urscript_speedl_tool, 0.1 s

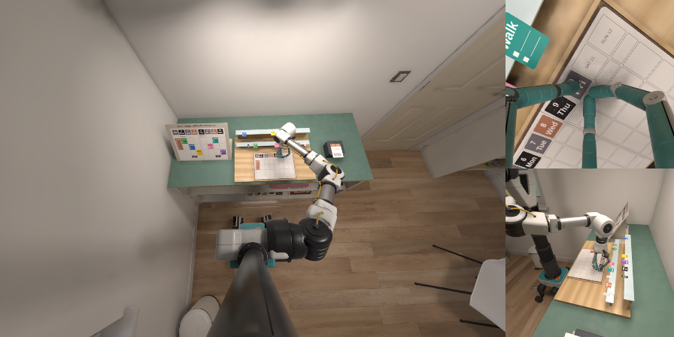R 212 1149 564, 1 99 -11, 8 -11 -99, 8, tips 0 -20 200, 6 2 198, -5 2 198. Base. Camera 1194, 0 93 38, 100 0 0

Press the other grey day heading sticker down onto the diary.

speedl(in_tool([0.061, -0.012, -0.014, 0.65, -0.05, 0.07]), a=5)
rq_move(248)
set_thumb([0.000, 0.000, 0.000])
set_index([0.000, 0.000, 0.000])
set_middle([0.000, 0.000, 0.000])
set_base([0.000, 0.000, 0.00])
